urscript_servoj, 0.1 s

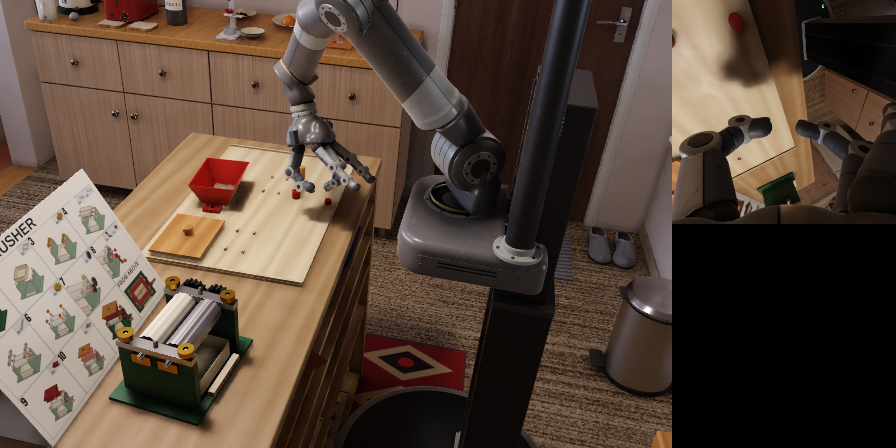R joints -28 37 -62 122 12 85 116, 388 -98 106, -30 27 -91, -90 24 37, 28, tips 0 -27 158, 30 124 157, 0 25 160, -30 120 161. Torso joints 798. Base. Camera 36 1229 877, 19 -82 -53, -97 -25 4
servoj([-0.4968, 0.6425, -1.0794, 2.1210, 0.2111, 1.4853, 2.0204])
rq_move(207)
set_thumb([0.000, -0.027, 0.158])
set_index([0.030, 0.124, 0.157])
set_middle([0.000, 0.025, 0.160])
set_ring([-0.030, 0.120, 0.161])
set_torso([0.798])
set_base([0.000, 0.000, 0.0000])

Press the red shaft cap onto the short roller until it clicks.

servoj([-0.4722, 0.6011, -1.0903, 2.1704, 0.2637, 1.2329, 1.8522])
rq_move(208)
set_thumb([0.000, -0.027, 0.157])
set_ring([-0.030, 0.124, 0.157])
set_base([0.000, 0.000, -0.0001])
